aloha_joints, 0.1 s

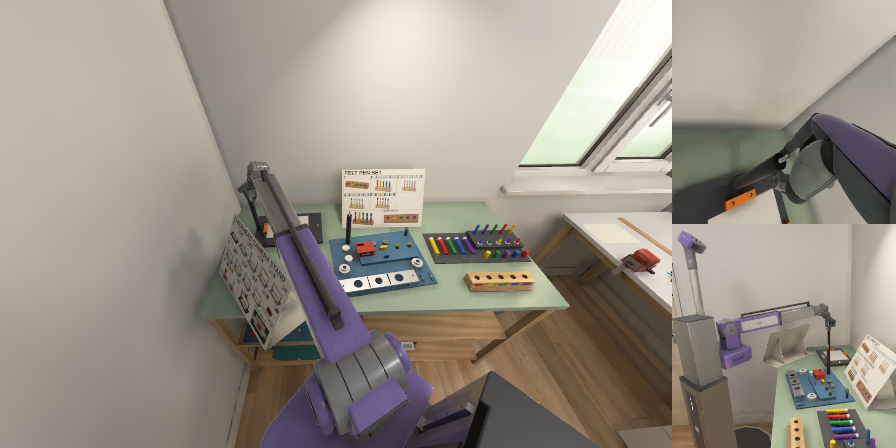R joints 21 93 262 16 -59 -26, 853 -255 1020, 0 0 -100, 100 1 0, 2, tips 12 32 121, 16 64 123, 7 34 82, -8 30 75, -17 31 65. Torso joints 683. Base. Head -49 44. Camera 12 108 1667, 48 -54 -69, -75 -66 0
[0.375, 1.622, 0.262, 0.271, -1.025, -0.451, 0.03, 0.012, 0.032, 0.121, 0.016, 0.064, 0.123, 0.007, 0.034, 0.082, -0.008, 0.030, 0.075, -0.017, 0.031, 0.065, 0.683, 0.000, 0.000, 0.000, -0.847, 0.759]

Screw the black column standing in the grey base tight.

[0.373, 1.623, 0.261, 0.269, -1.027, -0.447, 0.11, 0.017, 0.027, 0.121, 0.015, 0.069, 0.122, 0.007, 0.034, 0.081, -0.008, 0.030, 0.075, -0.017, 0.031, 0.064, 0.683, 0.000, 0.000, 0.001, -0.847, 0.759]
